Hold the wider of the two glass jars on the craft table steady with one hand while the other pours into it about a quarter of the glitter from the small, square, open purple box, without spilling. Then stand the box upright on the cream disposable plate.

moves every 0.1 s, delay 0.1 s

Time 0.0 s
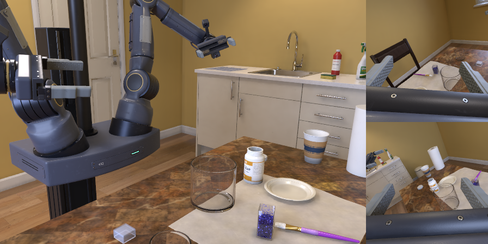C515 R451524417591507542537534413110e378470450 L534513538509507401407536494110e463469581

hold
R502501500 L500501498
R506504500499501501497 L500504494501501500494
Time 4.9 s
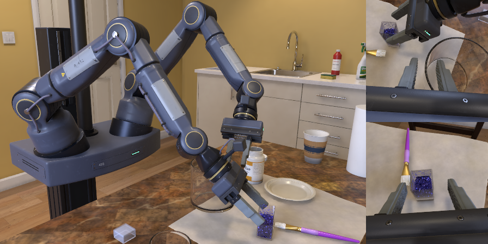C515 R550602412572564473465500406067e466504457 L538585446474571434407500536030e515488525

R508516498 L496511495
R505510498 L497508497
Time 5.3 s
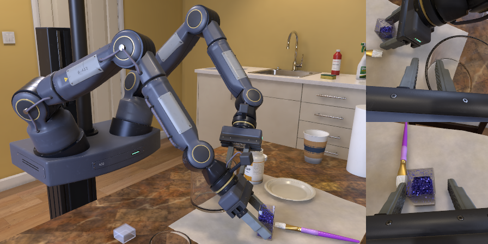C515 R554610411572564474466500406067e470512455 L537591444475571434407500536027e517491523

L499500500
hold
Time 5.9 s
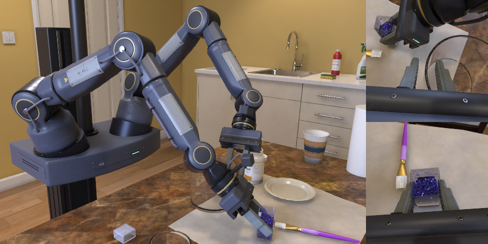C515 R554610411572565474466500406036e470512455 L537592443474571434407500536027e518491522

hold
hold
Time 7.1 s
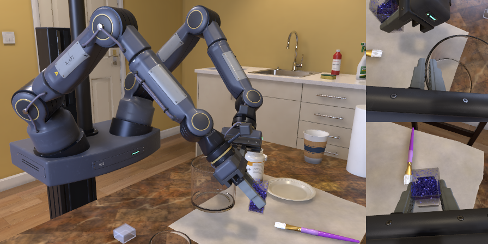C515 R548592414565571474474489404036e459497451 L537591443475571434407500536006e518491522

R474460513491491513500
R472468515491491514500
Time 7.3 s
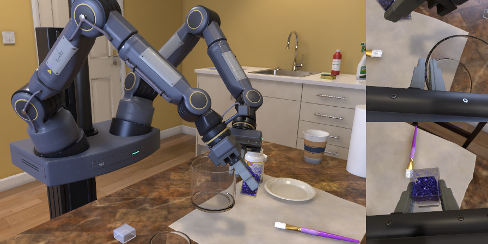C515 R544583417560575473481481404036e451491446 L537591443475571434407500536006e518491522

R470479517490492514500e479481507
R468487518489492513500
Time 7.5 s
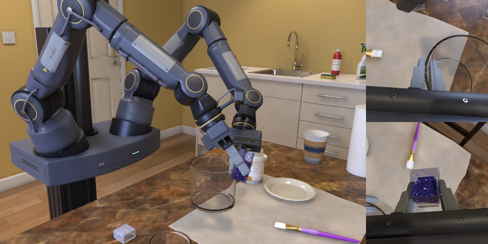C515 R538577420554579472490473404036e444486444 L537591443475571434407500536006e518491522

R467495520488491512500
R465499519488491513500
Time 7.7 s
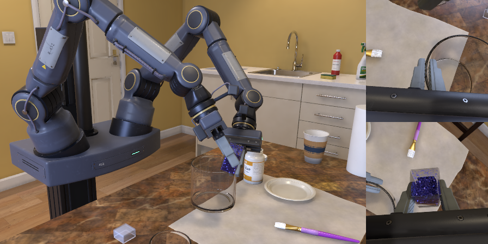C515 R532575424549581468498465406036e440482448 L537591443475571434407500536006e518491522

R465501519488491513500
R466500518488491512500
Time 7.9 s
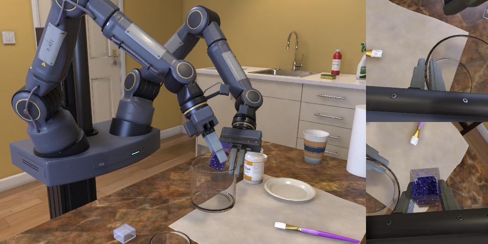C515 R525575428544583465507457410036e438479451 L537591443475571434407500536006e518491522

R469501517488492512500
R473501514487492512500
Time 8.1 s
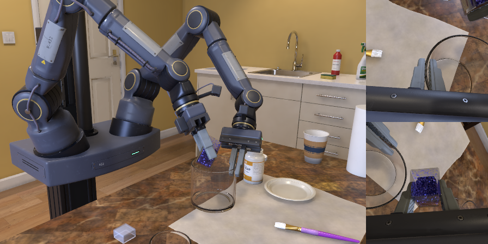C515 R518575431539583460517451414036e436477454 L537591443475571434407500536006e518491522

R482501510487492511500
R488500507487492510500
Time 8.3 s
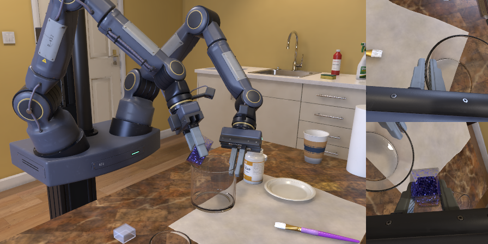C515 R514576434536583456524447419036e435475458 L537591443475571434407500536006e518491522

R494501504489493509500
R499501501491494507500
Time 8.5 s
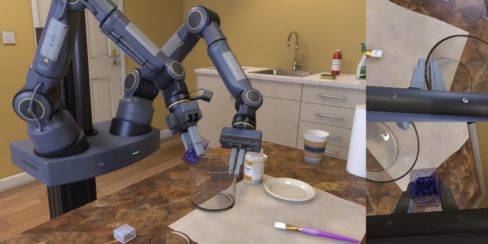C515 R512576435532580449535441427036e436475460 L537591443475571434407500536006e518491522

R501500500494496504500
R500499500495497503500e506502508
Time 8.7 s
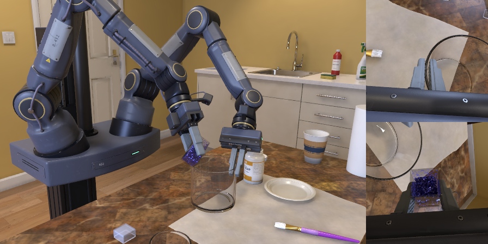C515 R512576435530579447539439431036e437476462 L537591443475571434407500536006e518491522

L499499500
hold
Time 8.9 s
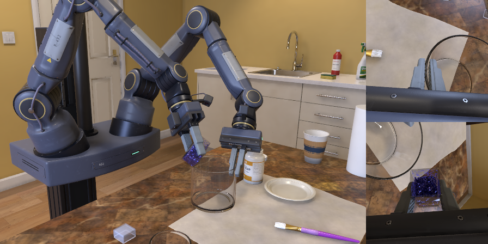C515 R512576435530578445542438434036e438476463 L537591443475571434407500536006e518491522

hold
hold
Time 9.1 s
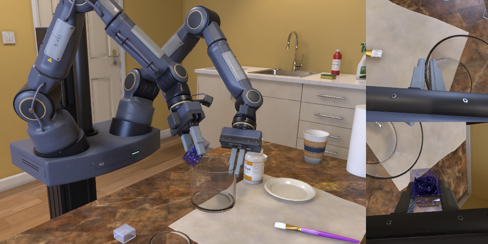C515 R512576435529578444543437435036e439476464 L537591443475571434407500536006e518491522

hold
hold
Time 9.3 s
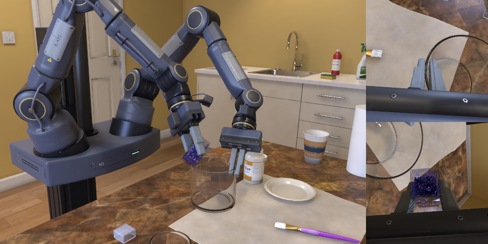C515 R512576435529578444543437435036e439476464 L537591443474571434407500536006e518491522

R500500501498499501500
R501500501496498502500
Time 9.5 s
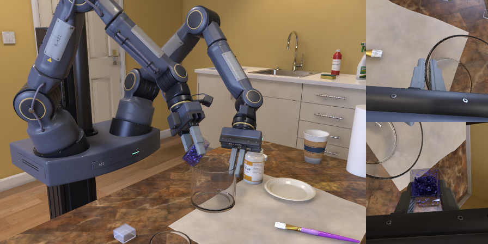C515 R512576435529578444543437435036e439476464 L537591443474571434407500536006e518491522

R502500501493496503500
R503500500490494505500
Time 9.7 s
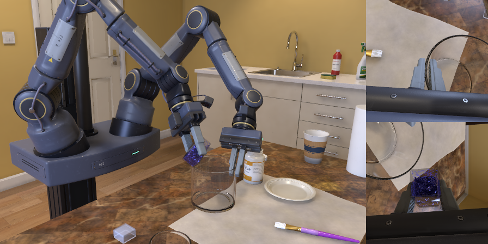C515 R513576436529576442545436438036e440476465 L537591443474571434407500536006e518491522

R504501501487492507500
R504501501484491507500
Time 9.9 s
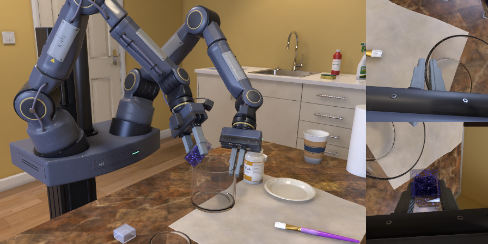C515 R513577435529573438551434445036e441477467 L537591443475571434407500536006e518491522

R504500501483491507500
R503499501483492506500
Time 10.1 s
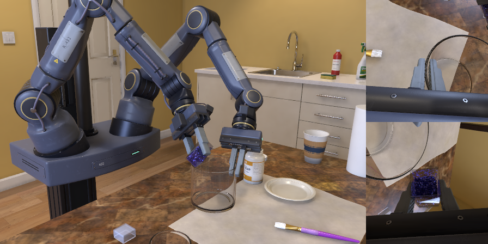C515 R514577436529567432558431457036e444479470 L537591443474571434407500536006e518491522

R503499501483492506500
R502499502483493506500
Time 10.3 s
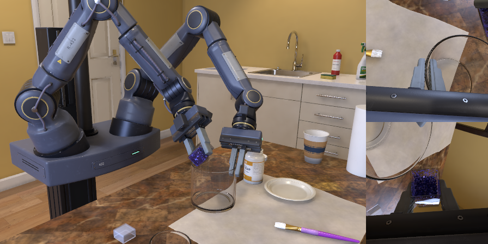C515 R515577436530560426563429469036e447481474 L537591443474571434407500536006e518491522

R502498502484494505500
R502497502486496503500
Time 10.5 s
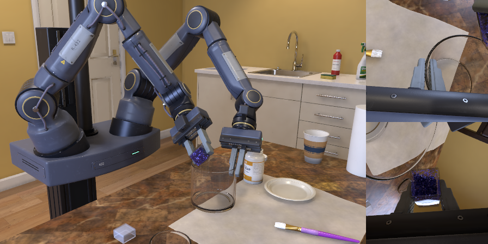C515 R516577436531552421568429480036e450483479 L537591443474571434407500536006e518491522

R500497502489498503500
R500497502491499502500
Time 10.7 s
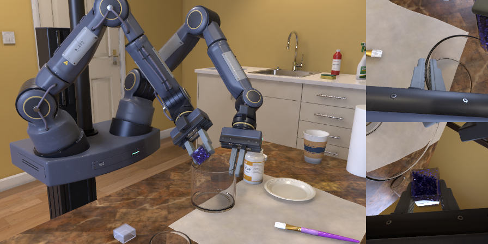C515 R517577437532545417570430489036e452485482 L537591443474571434407500536006e518491522

R499497501493500502500
R499498501495500501500
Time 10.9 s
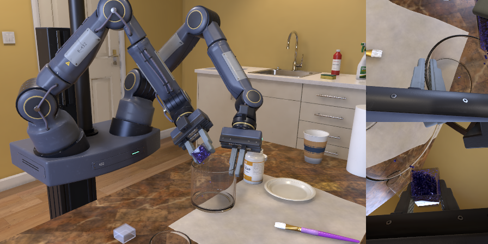C515 R517576437532541415571430493036e454487485 L537591443474571434407500536006e518491522

R499498501496500501500
hold
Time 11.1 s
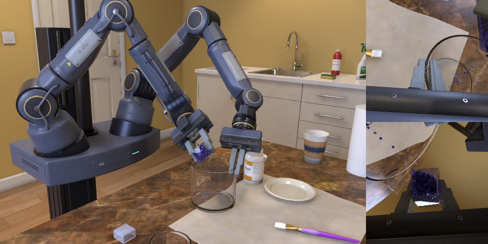C515 R517576437531538413572431496036e455488486 L537591443474571434407500536006e518491522

hold
hold
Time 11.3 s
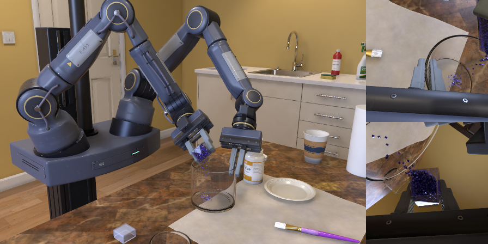C515 R517576437531537413573431497036e455488487 L537591443474571434407500536006e518491522

hold
hold
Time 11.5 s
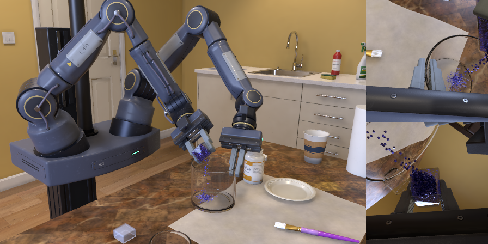C515 R517576437531537413572431496036e455488487 L537591443474571434407500536006e518491522

hold
hold
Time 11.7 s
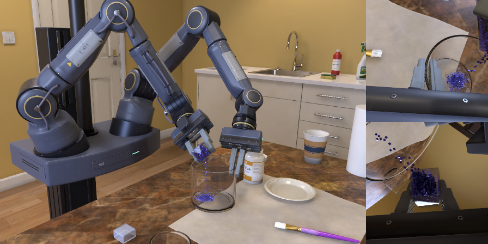C515 R517576437531538413572431496036e455488487 L537591443474571434407500536006e518491522

hold
hold
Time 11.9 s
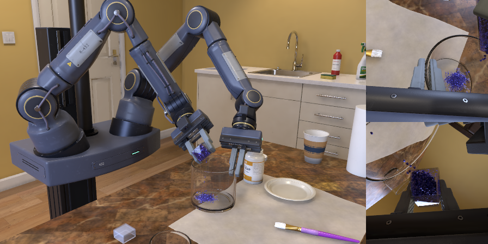C515 R517576437531538413572431496036e455488487 L537591443474571434407500536006e518491522

hold
hold
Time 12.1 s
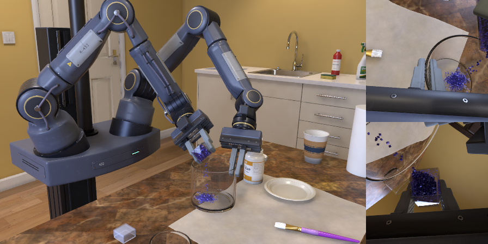C515 R517576437531538413572431496036e455488487 L537591443474571434407500536006e518491522

hold
hold
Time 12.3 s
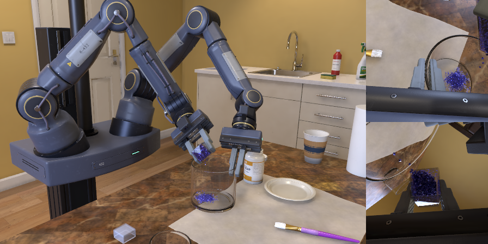C515 R517576437531538413572431496036e455488487 L537591443474571434407500536006e518491522

hold
hold
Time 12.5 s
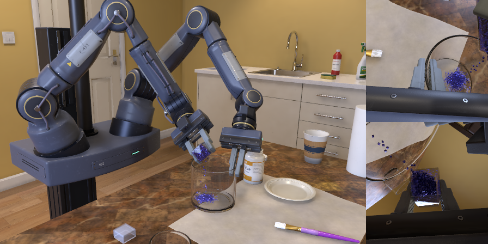C515 R517576437531538413572431496036e455488487 L537591443474571434407500536006e518491522

hold
hold
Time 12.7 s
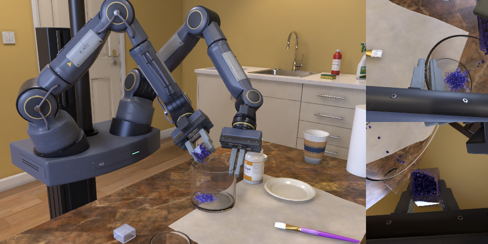C515 R517576437531538413572431496036e455488487 L537591443474571434407500536006e518491522

hold
hold
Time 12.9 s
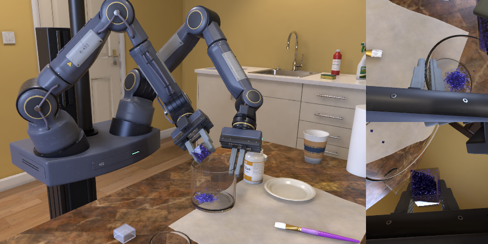C515 R517576437531538413572431496036e455488487 L537591443474571434407500536006e518491522

hold
hold
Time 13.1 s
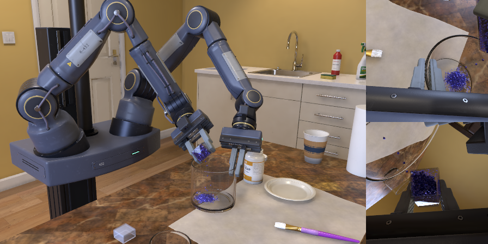C515 R517576437531538413572431496036e455488487 L537591443474571434407500536006e518491522

hold
hold
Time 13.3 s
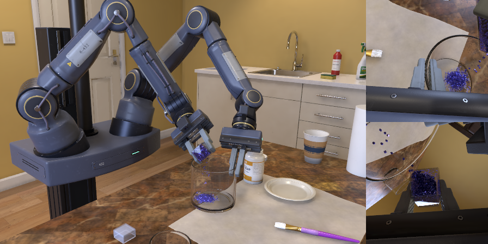C515 R517576437531538413572431496036e455488487 L537591443474571434407500536006e518491522

hold
hold
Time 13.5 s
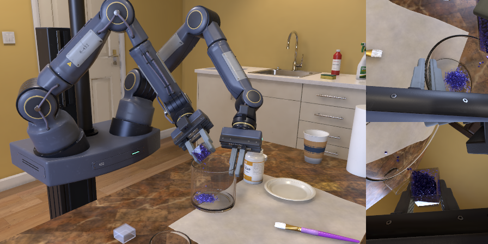C515 R517576437531538413572431496036e455488487 L537591443474571434407500536006e518491522

hold
hold
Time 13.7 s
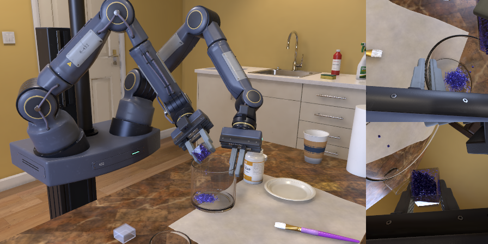C515 R517576437531538413572431496036e455488487 L537591443474571434407500536006e518491522

hold
hold
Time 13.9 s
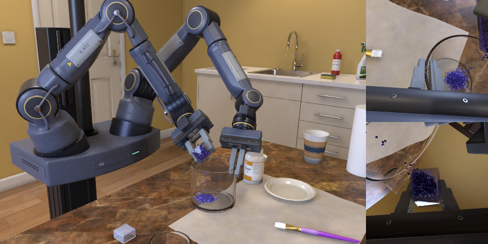C515 R517576437531538413572431496036e455488487 L537591443474571434407500536006e518491522

hold
hold
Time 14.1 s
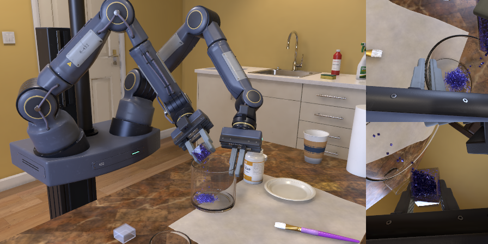C515 R517576437531538413572431496036e455488487 L537591443474571434407500536006e518491522

hold
hold
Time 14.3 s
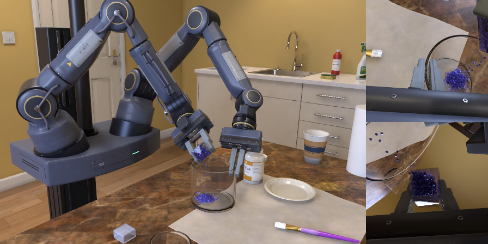C515 R517576437531538413572431496036e455488487 L537591443474571434407500536006e518491522

hold
hold
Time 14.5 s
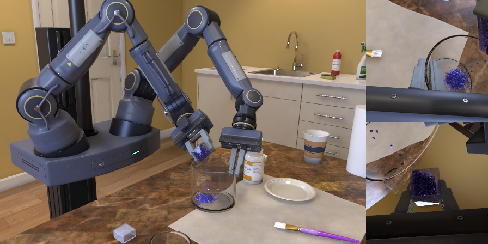C515 R517576437531538413572431496036e455488487 L537591443474571434407500536006e518491522

hold
hold
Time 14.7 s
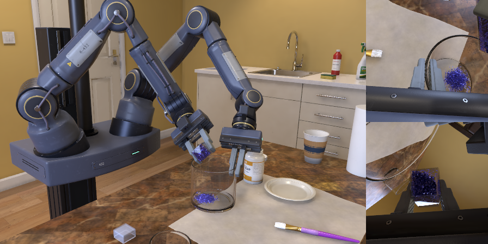C515 R517576437531538413572431496036e455488487 L537591443474571434407500536006e518491522

R498500499501500499500
R498500499504500499500
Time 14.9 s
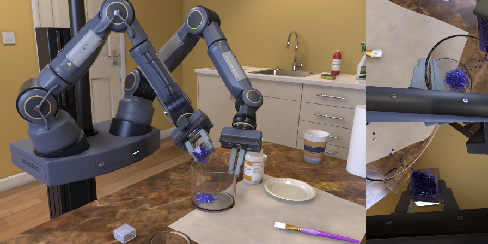C515 R517576437531538413572431496036e455488487 L537591443474571434407500536006e518491522

R498501498508500498500
R498501498512500497500
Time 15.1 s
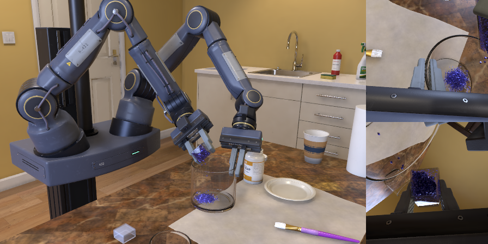C515 R517576437532540414572431494036e455488486 L537591443474571434407500536006e518492522

R497502497515500496500
R497502497518500495500e485486477
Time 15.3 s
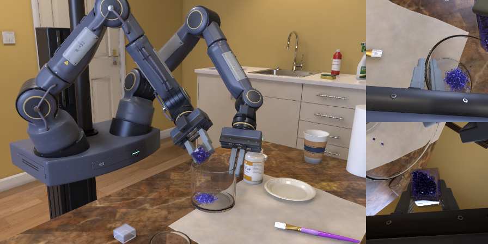C515 R517576436533547418570430487036e453485483 L537591443474571434407500536006e518492522

R498501498520500495500
R498500498520501495500 L498499500500500500530
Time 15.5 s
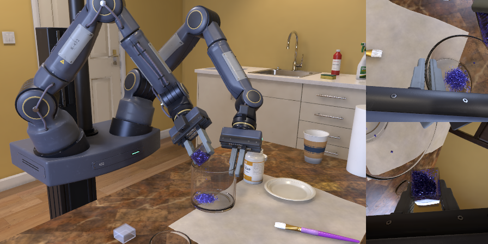C515 R516577436535556425567429478036e449482478 L537591443474571434407500536006e518491522

R498499498519501495500
R498498498519500495500
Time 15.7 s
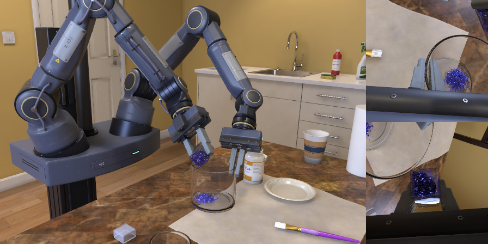C515 R516577435537565433564431467036e445479473 L537591443475571434407500536006e518491522

R498497498520500495500
R498497498520500494500
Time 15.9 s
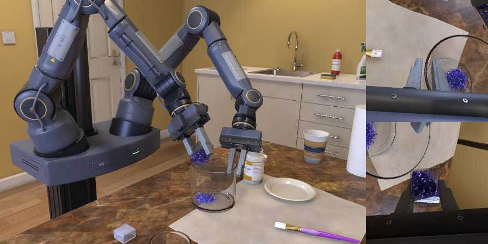C515 R516577435539572443562433458036e441477467 L537591443474571434407500536022e517491522

R498497499520501494500
R499498501519500495500 L500499501
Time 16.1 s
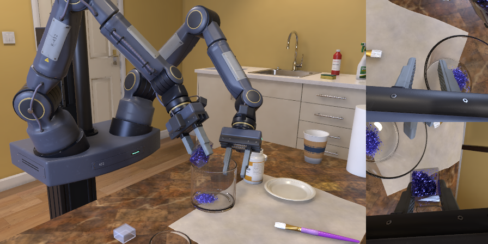C515 R516576435542576450559436451036e437475461 L537591443474571434407500536036e518491522

R500498501519500495500 L500497502
R502498502520500495500 L500494503
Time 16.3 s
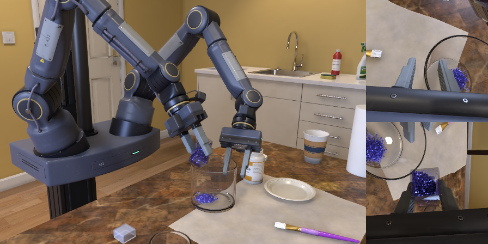C515 R516576435545581464556442441036e433475456 L537591443474571434407500536036e518491522

R509497505520501494500 L501489506
R518497510519501494500 L502484510500500500503
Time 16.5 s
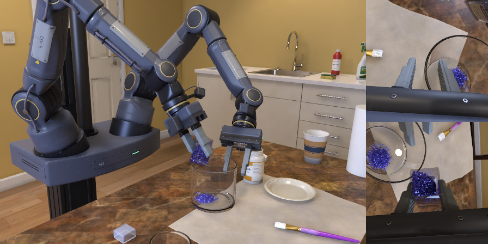C515 R516576435548583472554447435036e429475449 L537590444474571434407500536036e517491523

R529497517518500495500 L506480517
R539497522518500495500 L509478523499500500506
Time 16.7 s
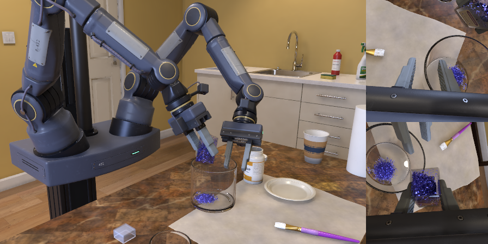C515 R521575437552584486551456426036e428477443 L538586446474571434407500536036e516489525

R546497525517500495500 L512478530
R551497527517500494500 L514477536500500500505
